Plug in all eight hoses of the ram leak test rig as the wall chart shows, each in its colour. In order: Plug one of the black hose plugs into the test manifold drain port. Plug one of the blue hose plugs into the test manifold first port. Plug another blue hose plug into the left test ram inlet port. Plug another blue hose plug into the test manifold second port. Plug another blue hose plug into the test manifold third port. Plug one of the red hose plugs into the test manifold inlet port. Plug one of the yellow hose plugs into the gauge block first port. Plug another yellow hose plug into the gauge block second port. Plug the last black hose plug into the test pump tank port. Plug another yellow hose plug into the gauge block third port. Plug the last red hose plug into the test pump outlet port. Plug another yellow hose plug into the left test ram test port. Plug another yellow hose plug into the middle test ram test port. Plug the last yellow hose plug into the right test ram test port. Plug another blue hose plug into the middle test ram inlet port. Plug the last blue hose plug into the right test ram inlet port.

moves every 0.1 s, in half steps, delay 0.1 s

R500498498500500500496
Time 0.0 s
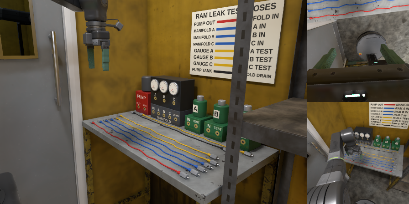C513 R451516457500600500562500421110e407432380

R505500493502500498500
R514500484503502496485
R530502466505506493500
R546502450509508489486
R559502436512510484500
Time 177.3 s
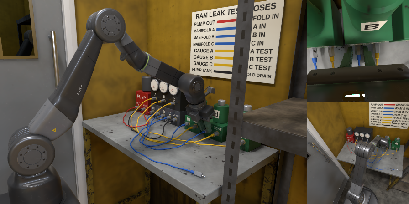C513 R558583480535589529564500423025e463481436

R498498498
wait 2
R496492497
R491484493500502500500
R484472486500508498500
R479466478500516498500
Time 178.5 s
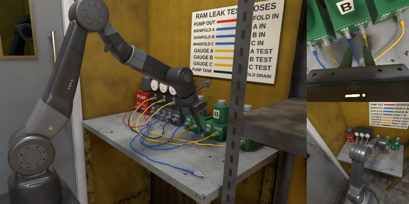C513 R549575464544588518536500407025e450472428

R476504418500538498500
R476504418500538498500
R474504419500538498500
R474502419500538498500
R476504418500538498500
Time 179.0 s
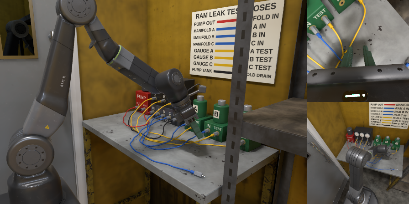C513 R543576442549587501502500400025e444469421

R476504418500538498500
R476506418500538496500
R476506422500538496500
R477508428500538498500
R480512434498538498500
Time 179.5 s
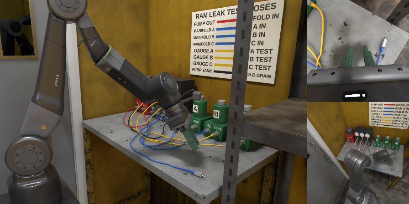C513 R536578421549586484467501405025e441467416

R481514440498538498500
R484514448498534498500
R484514456498530498500
R490510467498522498500
R494506481500514498500
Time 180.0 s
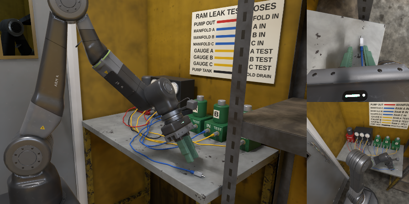C513 R532582408543585469442500419025e443468415

R495502491500508500500
hold
hold
R504508498
R509516495
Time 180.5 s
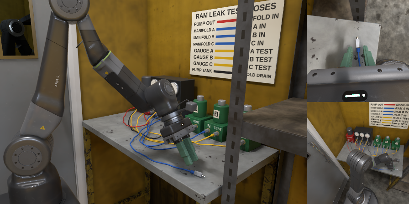C513 R532582407542585468439500421025e444468415

R513528490
R516534486500498500500
R515528488
R509518493
R502508498
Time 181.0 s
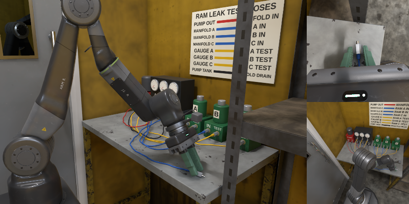C513 R536589404542585468439500420025e452471416

hold
hold
R498498500500500500475
hold
hold
hold
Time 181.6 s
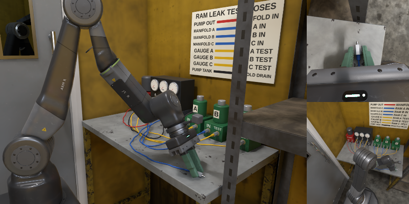C513 R536590404542585468439500420015e453471416

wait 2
R500492502
R502484504500496498500
R505474511500490498500
R511466521500482500500
R518462532500474500500
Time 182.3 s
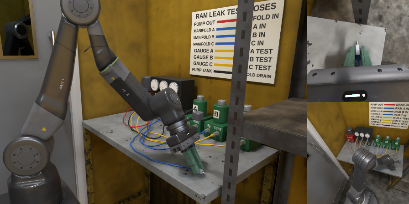C513 R537586406544585470444500417015e449470416

R525464539500466500500
R528470545500462500500
R530474549500462500500
R533478552502462500500
R533484554502462500500
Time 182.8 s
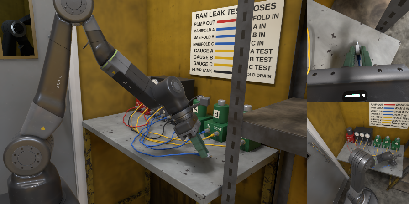C513 R545578417551585486473500404015e447469416

R533490554500462500500
R533494554500460500500
R533498556500460500500
R535500556500462500500
R535500556500462500500
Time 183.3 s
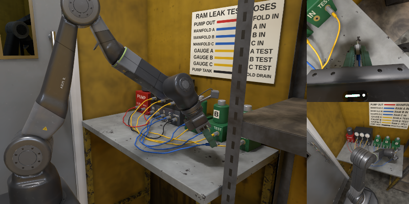C513 R553577431553585503505500400015e451471419

R533502554500460500500
R533504552500460500500
R532506548500462500500
R531510542500462500500
R529514537500462498500
